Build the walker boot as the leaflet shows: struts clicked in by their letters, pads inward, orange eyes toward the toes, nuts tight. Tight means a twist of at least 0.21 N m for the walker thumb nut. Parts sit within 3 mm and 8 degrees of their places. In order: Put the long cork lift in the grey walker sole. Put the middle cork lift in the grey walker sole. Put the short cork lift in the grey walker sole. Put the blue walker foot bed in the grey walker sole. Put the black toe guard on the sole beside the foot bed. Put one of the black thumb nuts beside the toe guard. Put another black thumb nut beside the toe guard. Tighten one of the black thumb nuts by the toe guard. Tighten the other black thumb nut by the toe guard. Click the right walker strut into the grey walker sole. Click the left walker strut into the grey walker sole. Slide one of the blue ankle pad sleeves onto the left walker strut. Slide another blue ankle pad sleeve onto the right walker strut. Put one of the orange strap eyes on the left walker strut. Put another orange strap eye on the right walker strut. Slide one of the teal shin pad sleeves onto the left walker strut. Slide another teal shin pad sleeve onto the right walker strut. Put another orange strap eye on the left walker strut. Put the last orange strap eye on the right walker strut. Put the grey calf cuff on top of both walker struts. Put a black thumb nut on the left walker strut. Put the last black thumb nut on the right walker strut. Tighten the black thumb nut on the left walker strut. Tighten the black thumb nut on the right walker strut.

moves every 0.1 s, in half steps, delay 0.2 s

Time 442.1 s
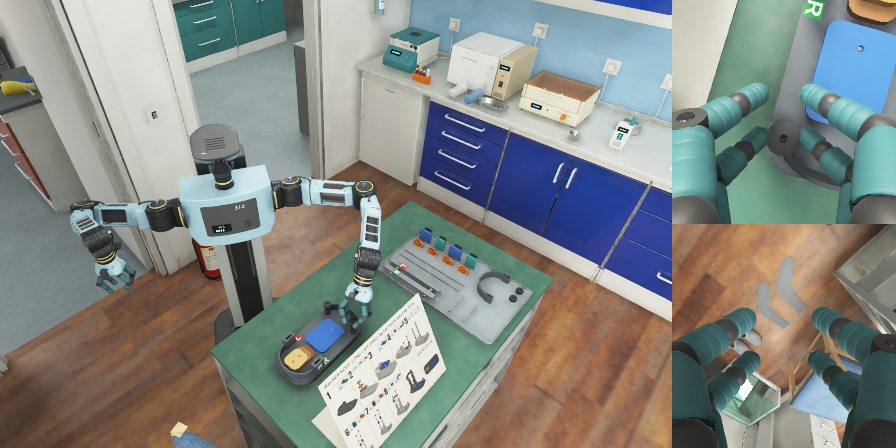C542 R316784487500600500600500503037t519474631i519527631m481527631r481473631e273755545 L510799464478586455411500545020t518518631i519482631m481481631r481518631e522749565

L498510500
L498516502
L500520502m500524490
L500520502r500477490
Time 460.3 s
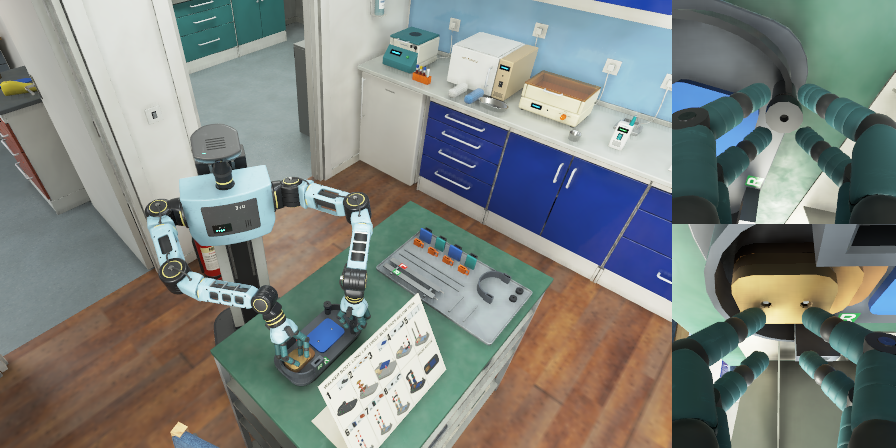C542 R467808435544581460567500575024t519480631i519520631m481520631r481480631e370763481 L511806467500600500595500470018t518517631i519483631m481483631r481517631e515746543

L498500500500346500500t500495500i500505500m500505500r500495500
L498498500500346500500
L498498500500372500500t500495500i500505500r500495500
L498500500500418500500t500495500i500505500m500505500r500495500
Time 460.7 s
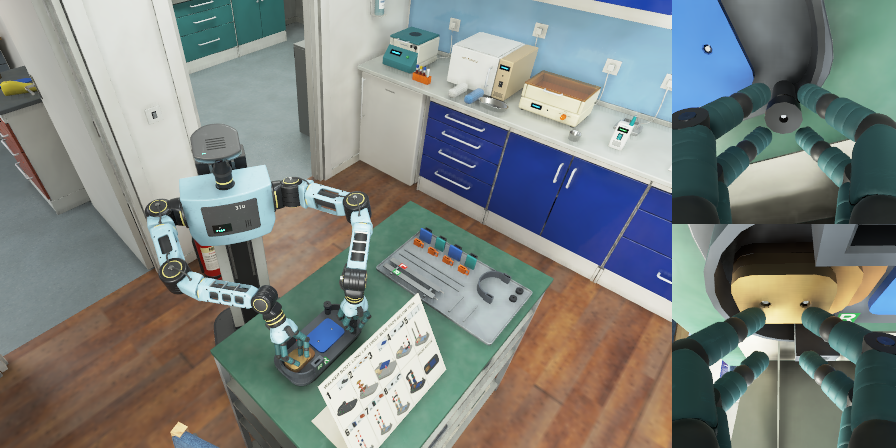C542 R467807435544581461567500575024t519480631i519520631m481520631r481480631e370763481 L511807467500600500578500563014t518515631i519485631m481485631r481515631e514744543

L498500500500462500500t500495500i500505500m500505500r500495500
Ri500505501 Lt500495500i500505500r500495500
Lt500495500i500505500m500505500r500495500
Lt500495500i500501500m500505500r500500499
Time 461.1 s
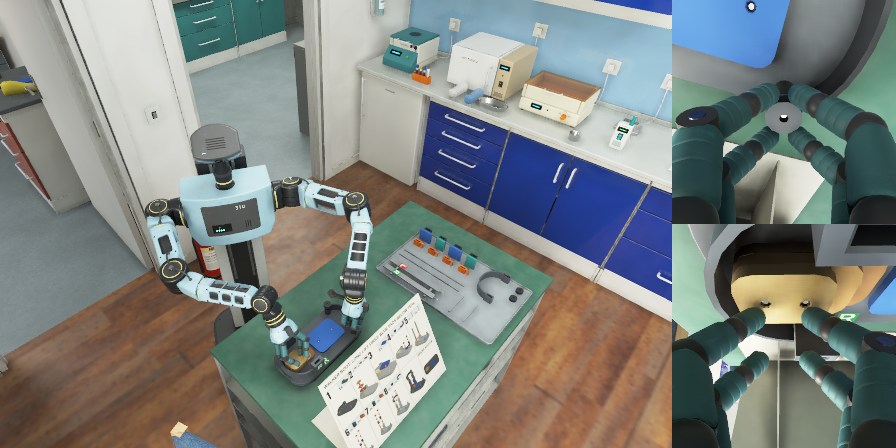C542 R467807435544581461567500575024t519480631i519520631m481520631r481480631e370763481 L511807467500600500541500591003t518509631i519490631m481490631r481510631e514744543

Lt500497498i500504498m500503498r500496498
Lt500494496i500510495m500509495r500490495
Rt500497501 Lt500490494i500516492m500514492r500484492
L500500498i500517492m500516492r500483492
Lm500514493r500485493
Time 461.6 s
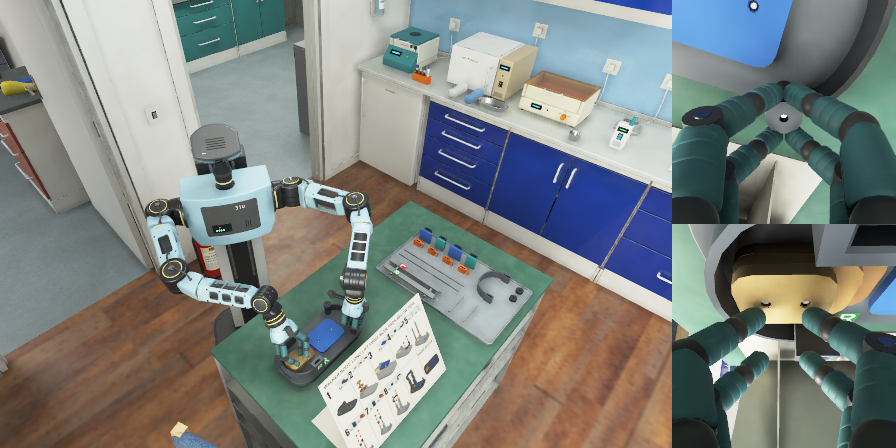C542 R467807435544581461567500575024t519480631i519520631m481520631r481480631e370763481 L511807467500600500540500591000t519507631i519492631m481492631r481508631e514744543

Li500515492
hold
Rt501497501 L498500500
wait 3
L500500500500508500500
L500500500500548500500
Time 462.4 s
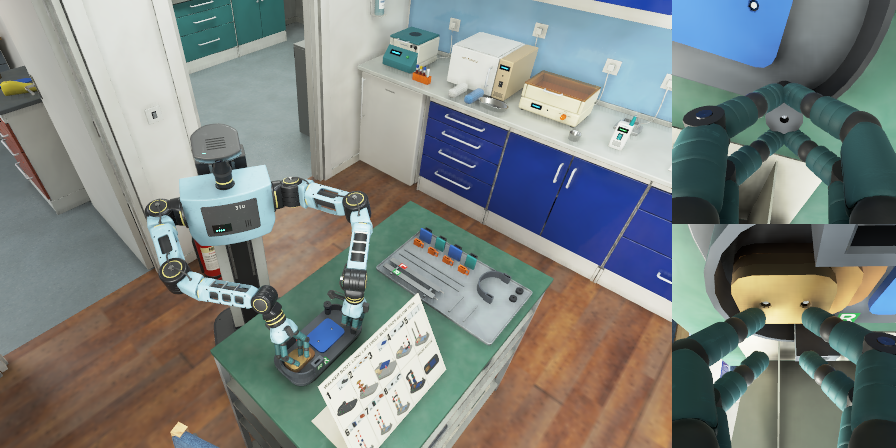C542 R467808435544581461567500574024t518480631i519520631m481520631r481480631e370763481 L511807467500600500541500591000t519506630i519494630m481494630r481506630e514744543

Ri500505502 L500500500500596500500
L498500500500634500500
L498498500500650500500
L500498500500654500500e498500496
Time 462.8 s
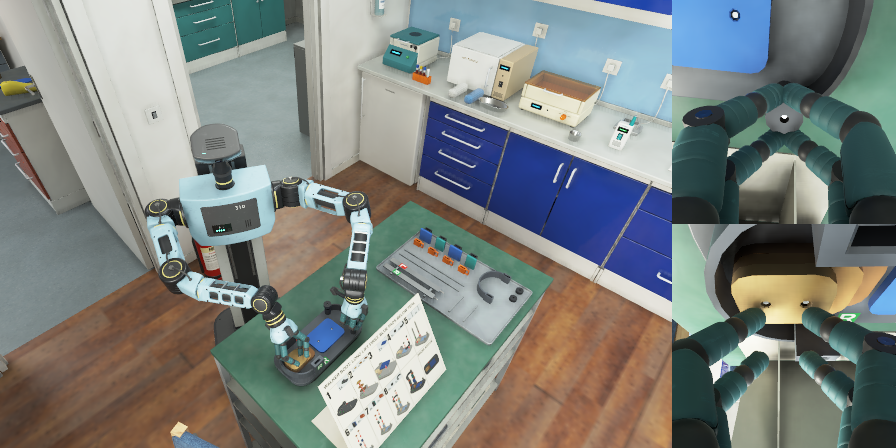C542 R467807435544581461567500574024t519480631i519520631m481520631r481480631e370763481 L511807467500600500566500575000t519505630i519493631m481494630r481506630e514745543

L500500500500654500500
L500498500500654500500
L498498500500656500500
Ri500506501 L498498500500656500500
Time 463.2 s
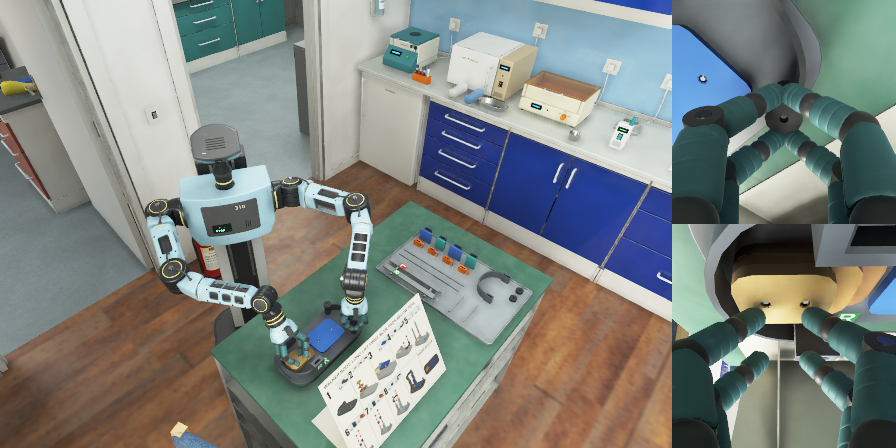C542 R467807435544581461567500575024t519480631i519520631m481520631r481480631e370763481 L511807467500600500600500498000t519505630i519493631m481494630r481506630e514745543

L498498500500656500500
L498498500498656500500
L498498500498656500500e500500500
L498498500498656500500
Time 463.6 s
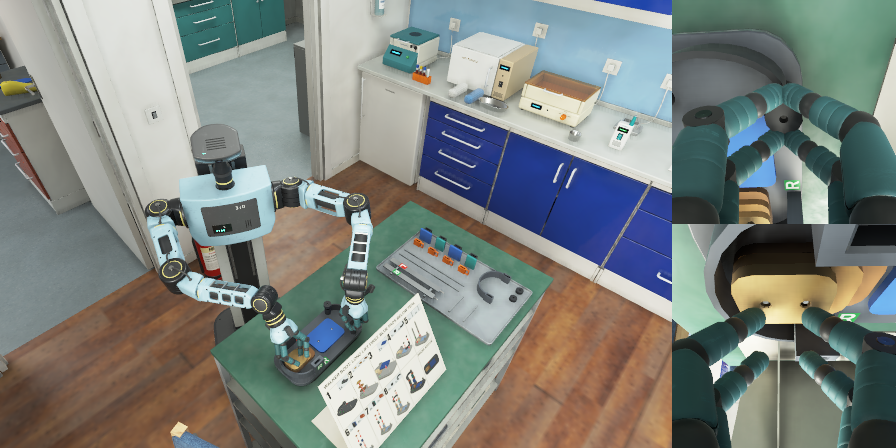C542 R467807435544581461567500575024t519480631i519520631m481520631r481480631e370763480 L511807467500600500562501422000t519505630i519493630m481494630r481506630e514747543

L498498500500656498500
L498498500500656498500
L500498500500654500500
L500498500500654500500
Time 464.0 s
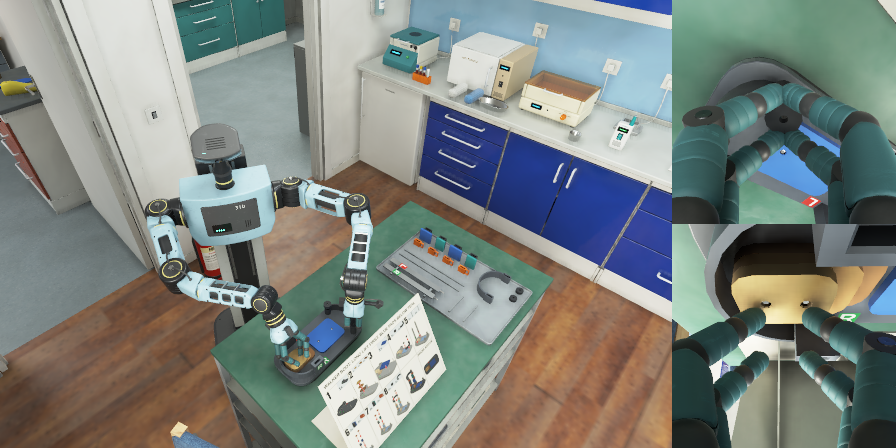C542 R467807435544581460567500574024t519480631i519520631m481520631r481480631e370763481 L511807467500600500468500405000t519505630i519493630m481494630r481506630e515747543

L500498500500654500500
L500498500500656500500e498498498
L498498500500656500500
L498498498500656500500
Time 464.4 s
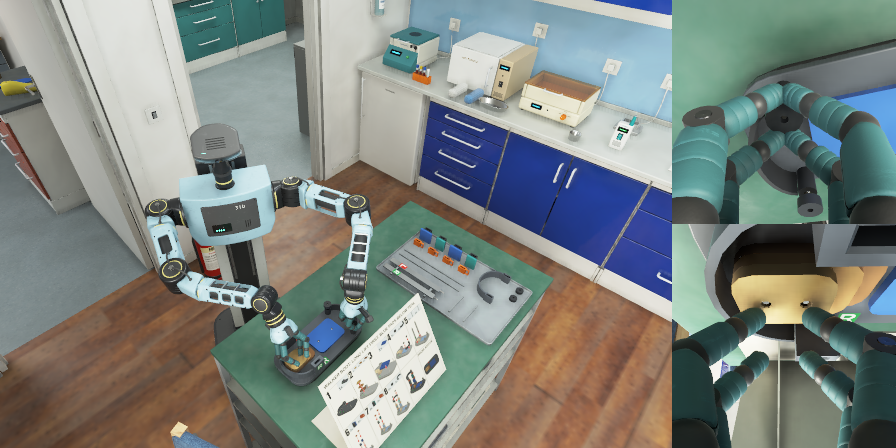C542 R467808435544581460567500574024t519480631i519520631m481520631r481480631e370763481 L511807467500600500407500464000t519505630i519493630m481495630r481506630e515748543

L498498500500656500500
L498498500500656500500
L498498500500656500500
Ri500505502 L498498500500656500500
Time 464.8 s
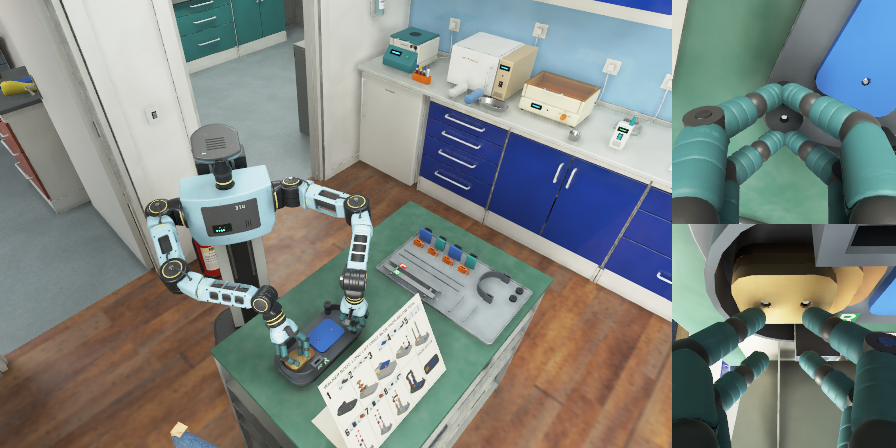C542 R467807435544581460567500574024t519480631i519520631m481520631r481480631e370763481 L511807467500600500408500539000t519505630i519493630m481495630r481506630e515748543

L498498500500648500500i500515493e498498496
Ri500504502 L498498500500606500500t499497498i500509495m500507496r500491495
Rt501497500 L498498500500560500500t499505500i500498499m500497500r500502499
Lt499511501i500491500m500490501r500509500
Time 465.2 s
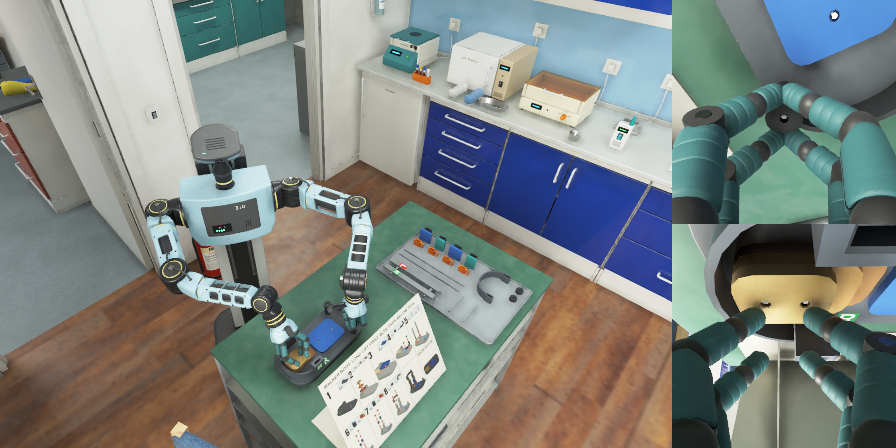C542 R467807435544581461567500575025t519480631i519521631m481520631r481480631e370763480 L511807467500600500476500597000t519505630i519493630m481495630r481506630e515748543

Ri500504501 Lt500511502i500490501m500488502r500510501
L498498500t500511501i500490501m500488501r500510501
Lt500505501i500495501m500494501r500506501
Lt500501500i500498500m500498500r500502500
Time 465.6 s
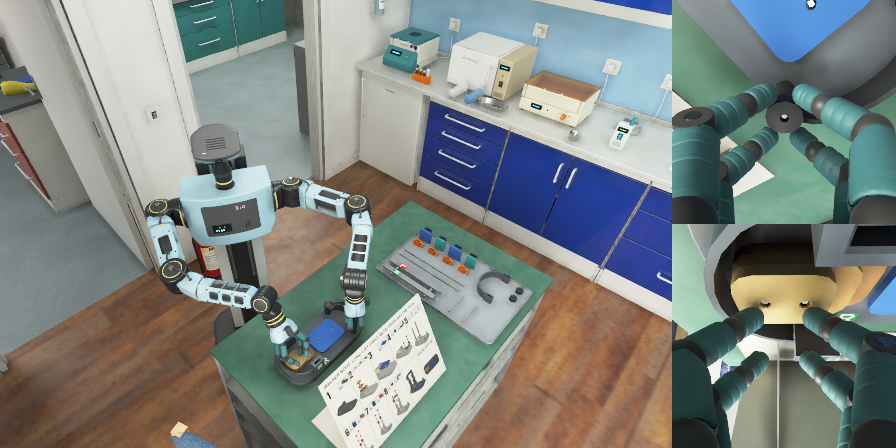C542 R467807435544581461567500575025t519479631i519521631m481520631r481480631e370763480 L511807467500600500486500599015t519516631i519485631m481485631r481515631e515748543

Rt500499501 L498500500500490500500t500498500m500501500
Ri500503501 L498500500500450500500i500501500r500499500
L498500500500404500500
L498500500500366500500
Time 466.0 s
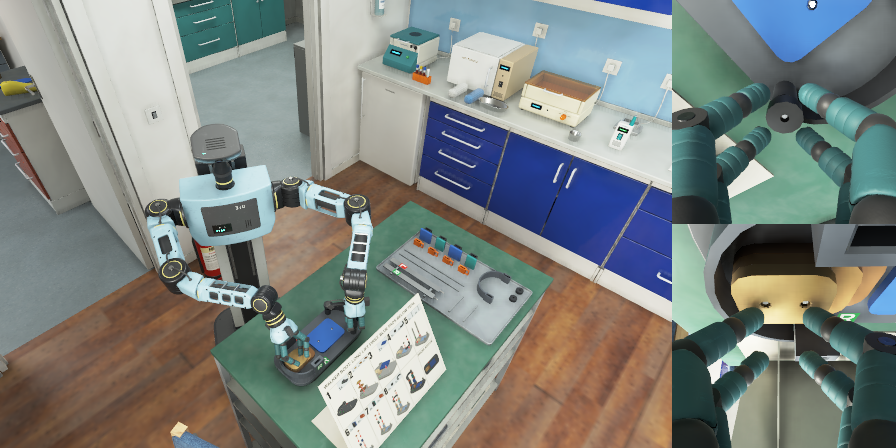C542 R467808435544581461567500575025t519479631i519521631m481520631r481480631e370763480 L511807467500600500479500598018t519517631i519483631m481483631r481517631e515748543

L498500500500350500500
L500498500500346500500
Rt500499501i500502501 L500498500500346500500e498496498
L500498500500344500500
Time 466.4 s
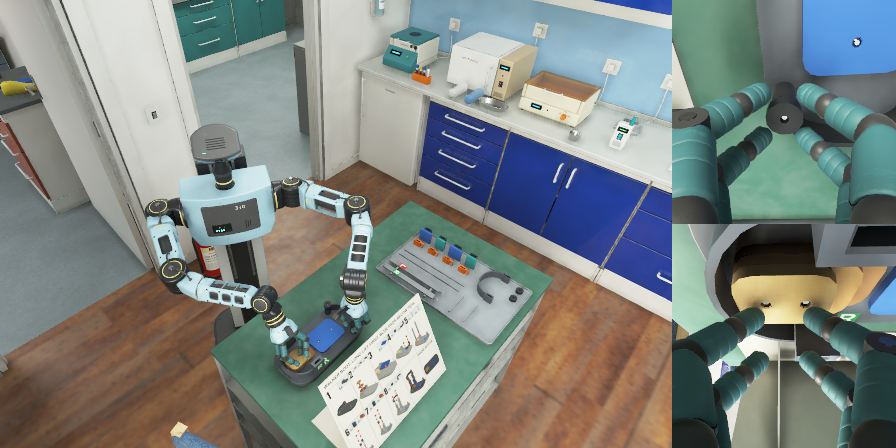C542 R467807435544581461567500574025t519479631i519521631m481520631r481480631e370763481 L511807467500600500416500554017t519516631i519484631m481483631r481517631e515749543

L498500500500344500500
L498500500500344500500
Ri500501501 L498500500500346500500e498496498
Rt500499501 L498500500500346500500
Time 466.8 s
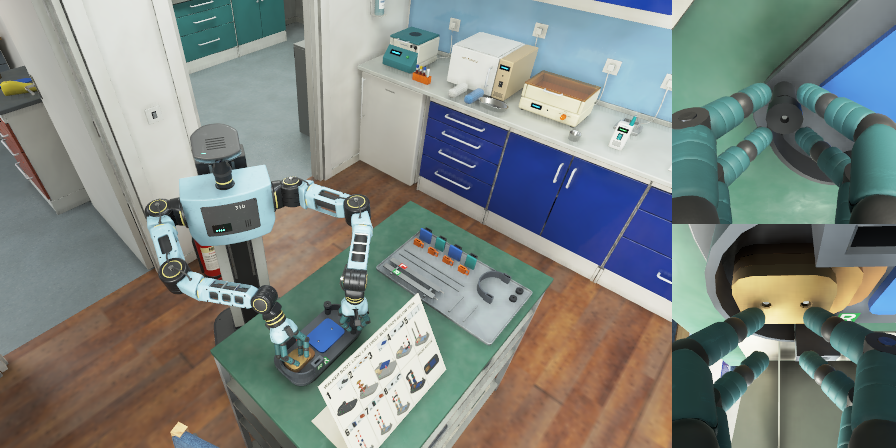C542 R467807435544581461567500574025t519480631i519521631m481520631r481480631e370763481 L511807467500600500402500480017t519516631i519484631m481483631r481517631e515748543

L498500500500344500500
L498500502500344498500
L498498500500344498500e498492500
Rt501500500i500501500 L498498500500346500500
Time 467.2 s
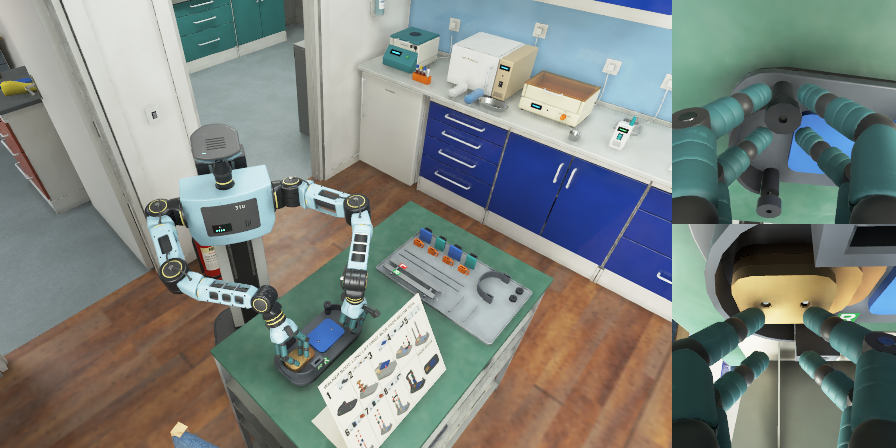C542 R467807435544581461567500574025t518480632i519521632m481520631r481480631e370763481 L511807467500600500462500407017t519516631i519484631m481483631r481517631e515748543

L498498500500344500500
L498500500500344500500
Ri500500501 L498500500500344500500
Ri500499500 L498500500500346500500e496492494
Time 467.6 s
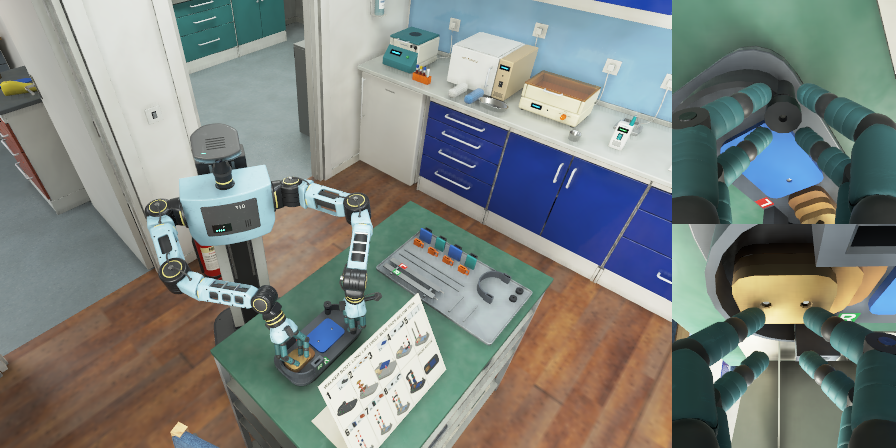C542 R467807435544581461567500574025t519480631i519521631m481520631r481480631e370763481 L511807467500600500538500407017t519516631i519484631m481483631r481517631e515747543

L498500500500346500500
L498500500500344500500
L500498500500344500500
L500500500500344500500
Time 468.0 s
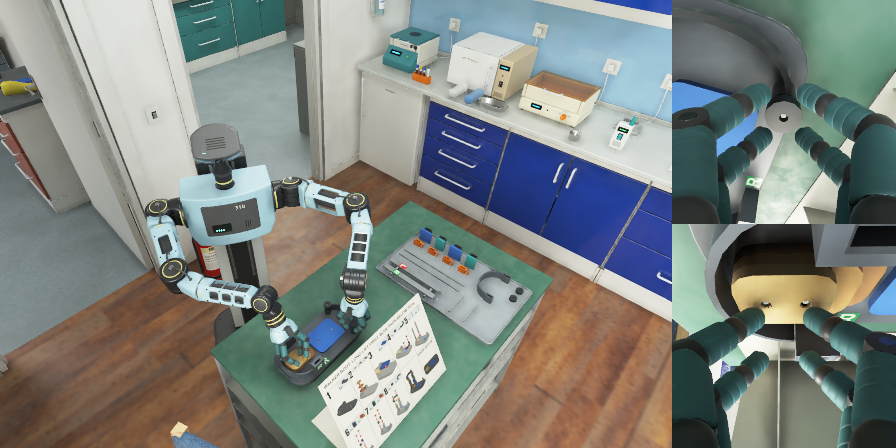C542 R467807435544581461567500574025t519480631i519521631m481520631r481480631e370763481 L511807467500600500595500470017t519516631i519484631m481483631r481517631e514746543

Ri500499500 L498500500500346502500t500495500i500505500m500505500r500495500
L498500500500346502500
Ri500498500 L498500502500352500500t500495500i500505500m500505500r500495500e498494500
L498500502500392500500t500495500i500505500m500505500r500495500
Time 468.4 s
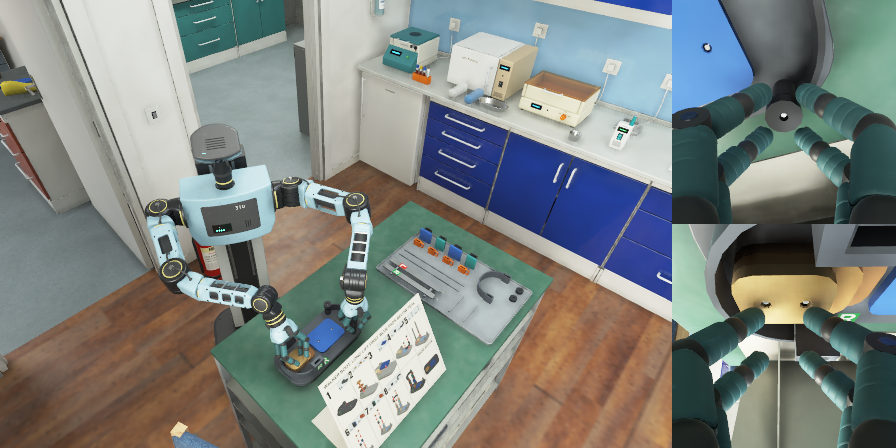C542 R467807435544581460567500574025t519480631i519521631m481520631r481480631e370763481 L511807467500600500578500563011t519513631i519486631m481486631r481514631e514745543

Rt500501500 L498498500t500495500i500505500m500505500r500495500
Lt500495500i500505500m500505500r500495500
Lt500500499i500505500m500501500r500495500
Lt500498499i500502499m500502499r500498499
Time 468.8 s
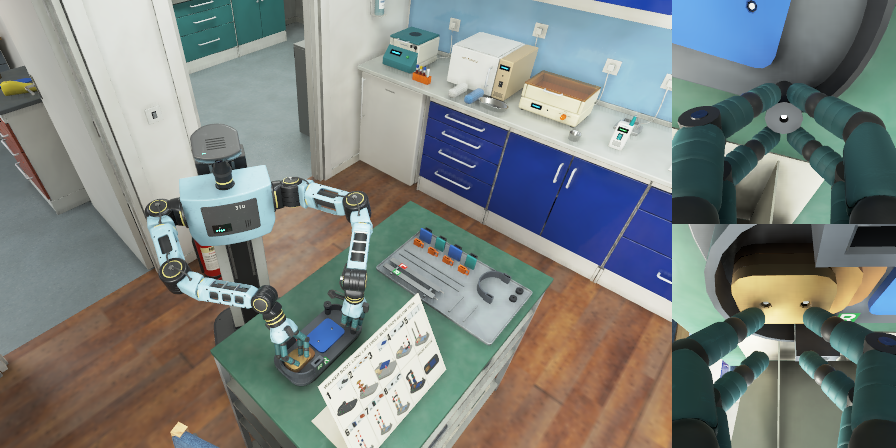C542 R467807435544581460567500574025t518479631i519521631m481520631r481480631e370763481 L511807467500600500541500591002t519509632i519491631m481490631r481510631e514744543

Ri500498500 L498500500500500500500t500493497i500509496m500508496r500491496
Rt501501499 Lt500489496i500514493m500514494r500486493
Ri500497500 Lt500488495i500517491m500517492r500483491
Lt499491496i500514493m500512494r500487493
Rt501501500 Lt499494497i500511495m500509496r500490495
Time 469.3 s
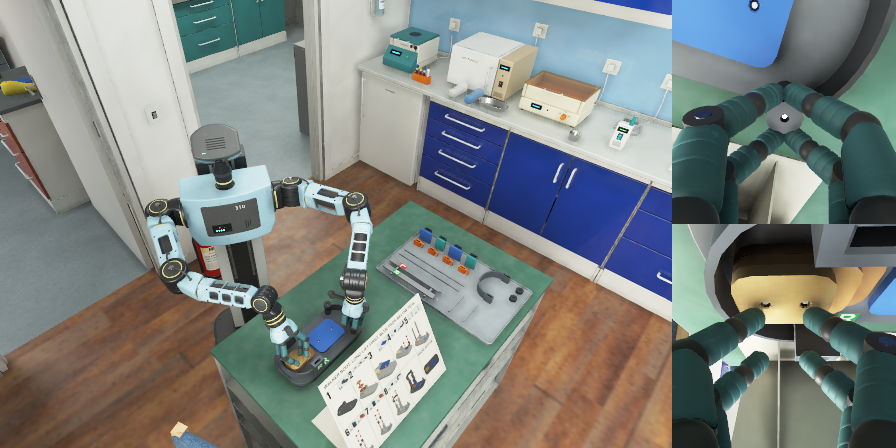C542 R467808435544581461567500574025t518480631i519521631m481520631r481480631e370763481 L511807467500600500540500591000t519506631i519493631m481493630r481507631e514745543

L498498500500526500500r500493497
L498498500500572500500
L498498500500618500500
L498498500500644500500t499493497i500512494m500507496r500492496
